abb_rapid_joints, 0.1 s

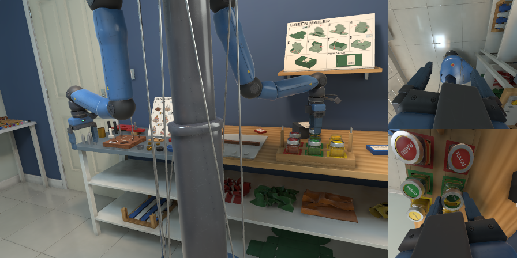R joints 98 11 85 0 -97 -164, 21 -637 922, 0 0 -100, 91 -41 0, 52. L joints 31 -7 111 0 -104 0, 345 375 945, 0 0 -100, 52 -86 0, 94. Torso joints 830. Base. Camera -925 283 1284, 91 -31 -26, -34 -94 -7
T_ROB_R: MoveAbsJ [98.0,11.2,85.4,0.1,-96.9,-163.7], vmax, fine, tool0;
T_ROB_R: g_MoveTo 51.7;
T_ROB_L: MoveAbsJ [31.1,-7.1,110.8,0.1,-103.7,-0.1], vmax, fine, tool0;
T_ROB_L: g_MoveTo 94.0;
Set_torso [830.1];
Set_base [0.0,0.0,0.0];

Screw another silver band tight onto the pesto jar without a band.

T_ROB_R: MoveAbsJ [98.0,11.2,85.0,0.1,-96.5,-163.7], vmax, fine, tool0;
T_ROB_R: g_MoveTo 41.8;
Set_base [0.2,-0.1,0.0];
